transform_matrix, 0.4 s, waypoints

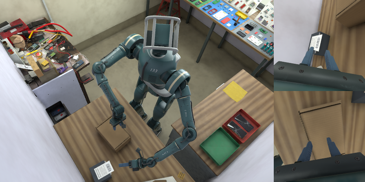R 463 76 140, 17 6 -98, 99 -2 17, 46. L 609 296 108, 70 -60 -39, -42 9 -90, 35. Base. Camera 733 535 1503, -36 -37 -86, -74 68 2
right matrix: 0.005 0.986 0.169 0.463 0.998 -0.016 0.062 0.076 0.064 0.169 -0.984 0.140; gripper: 0.046
left matrix: -0.578 -0.423 0.698 0.609 -0.792 0.087 -0.604 0.296 0.194 -0.902 -0.386 0.108; gripper: 0.035
base: 0.000 0.000 0.000

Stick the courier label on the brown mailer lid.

right matrix: 0.002 0.992 0.122 0.498 0.990 -0.019 0.141 0.061 0.142 0.121 -0.982 0.157; gripper: 0.025
left matrix: -0.578 -0.423 0.698 0.609 -0.792 0.087 -0.604 0.296 0.195 -0.902 -0.385 0.108
